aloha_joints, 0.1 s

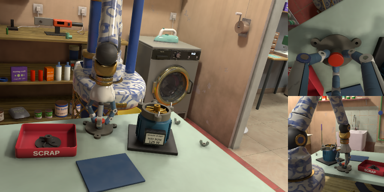R joints 15 23 2 130 -2 28 -56, 397 -80 31, 0 0 -100, 71 70 0, 30, tips 0 -24 146, 20 12 146, -19 11 145. Torso joints 515. Base. Camera 1257 -263 486, -87 34 -35, 31 94 14
[0.257, 0.395, 0.029, 2.263, -0.034, 0.482, -0.982, 0.21, 0.000, -0.024, 0.146, 0.020, 0.012, 0.146, -0.019, 0.011, 0.145, 0.515, 0.000, 0.000, 0.000]

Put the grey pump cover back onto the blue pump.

[0.258, 0.377, 0.030, 2.262, -0.032, 0.501, -0.983, 0.11, 0.000, -0.011, 0.140, 0.004, 0.002, 0.137, -0.004, 0.002, 0.137, 0.515, 0.000, 0.000, 0.000]
